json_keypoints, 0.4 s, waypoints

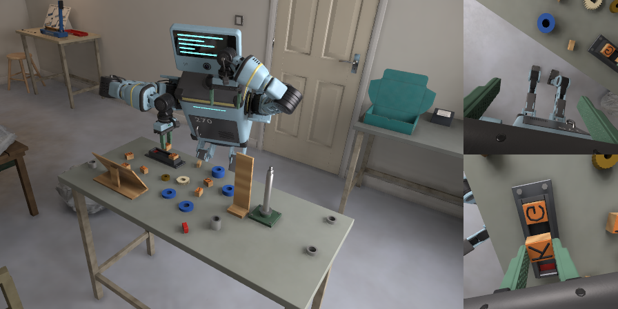R 412 -141 88, 0 0 -100, 95 -30 0, 33. L 346 119 299, 0 0 -100, 0 -100 0, 110. Base. Camera 1761 461 858, -85 -18 -49, -23 97 5
{"right": {"points": [412.2, -140.3, 208.2, 386.8, -132.7, 88.2, 437.2, -148.5, 88.2]}, "left": {"points": [346.2, 118.5, 419.0, 346.2, 53.5, 299.0, 346.2, 183.5, 299.0]}, "base": [0.0, 0.0, 0.000]}

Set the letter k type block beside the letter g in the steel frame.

{"right": {"points": [411.3, -138.4, 199.9, 391.4, -131.5, 79.9, 430.9, -145.3, 79.8]}, "left": {"points": [346.0, 118.1, 419.1, 346.0, 53.1, 299.1, 346.0, 183.1, 299.1]}, "base": [0.2, 0.2, 0.000]}
